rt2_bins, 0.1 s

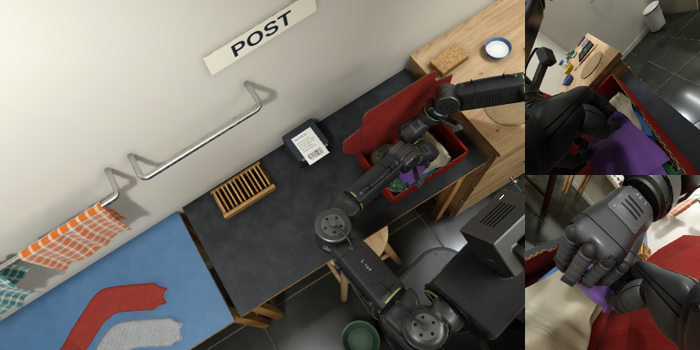R 451 -216 85, 7 1 -100, 24 97 3, 0, tips 14 39 101, 17 51 105, 3 49 105, -11 45 102, -24 47 92. L 377 -197 84, 7 -2 -100, 22 98 -1, 0, tips 14 -36 103, 18 -49 106, 3 -48 105, -11 -44 102, -23 -44 91. Base. Camera 138 340 1502, 38 -10 -92, -67 -72 -19

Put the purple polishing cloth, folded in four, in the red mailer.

0 127 121 126 128 128 128 254 128 128 128 128 128 128 128 128 128 128 128 128 128 128 128 127 121 126 128 128 128 255 128 128 128 128 128 128 128 128 128 128 128 128 128 128 128 128 128 128
